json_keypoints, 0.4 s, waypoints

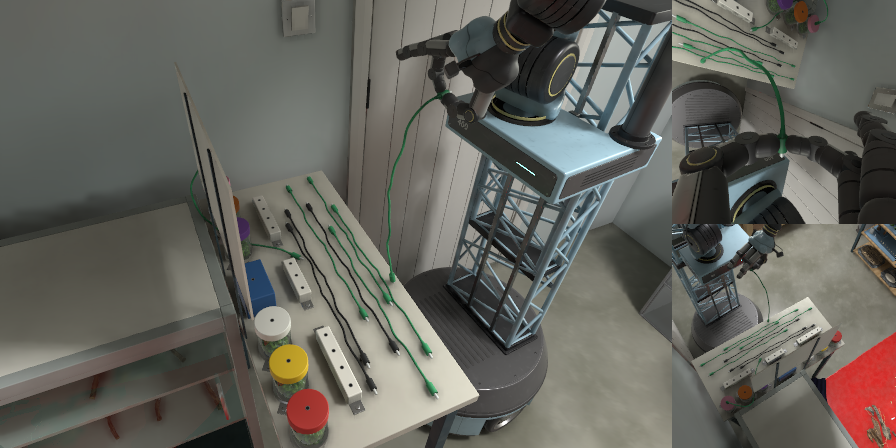R 365 60 1290, 6 -62 -78, 12 -77 63, 5, tips 0 -17 157, 30 97 176, 0 12 160, -30 94 176. Camera 910 665 1678, -36 -65 -67, -88 47 1
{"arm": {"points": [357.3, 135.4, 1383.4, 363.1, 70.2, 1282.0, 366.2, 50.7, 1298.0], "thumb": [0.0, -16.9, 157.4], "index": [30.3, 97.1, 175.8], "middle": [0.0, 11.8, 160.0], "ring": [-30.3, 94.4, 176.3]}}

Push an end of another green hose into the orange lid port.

{"arm": {"points": [403.5, 124.7, 1339.8, 417.6, 46.1, 1249.7, 411.0, 32.5, 1262.7], "thumb": [0.0, -1.9, 147.7], "index": [30.3, 96.8, 175.9], "middle": [0.0, -14.1, 141.1], "ring": [-30.3, 94.2, 176.4]}}
